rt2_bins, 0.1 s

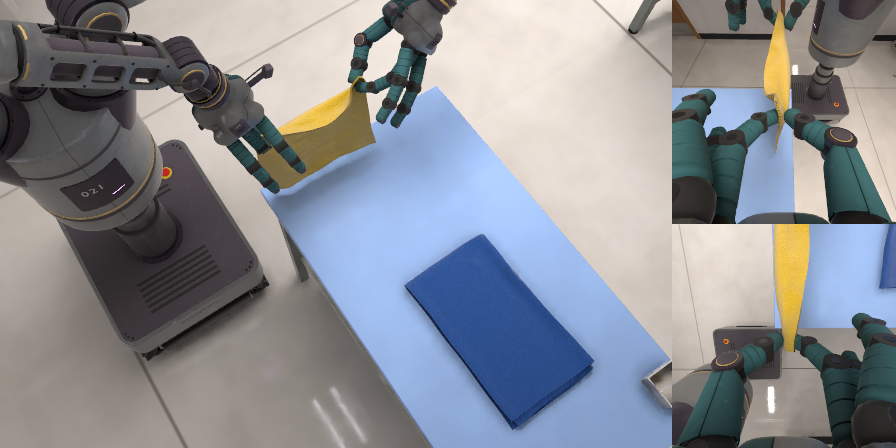R 343 378 1113, 0 26 -97, 100 0 1, 0, tips 0 -15 233, 37 124 232, 0 13 236, -37 124 232. L 340 665 1092, 0 -82 -57, -100 0 0, 0, tips 0 14 232, 37 -125 232, 0 -13 236, -37 -124 232. Camera 1093 176 2396, -34 17 -93, 54 84 -5

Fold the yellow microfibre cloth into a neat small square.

0 128 128 128 128 128 128 255 128 128 128 128 128 128 128 128 128 128 128 128 128 128 128 128 128 128 255 128 128 128 128 128 128 128 128 128 128 128 128
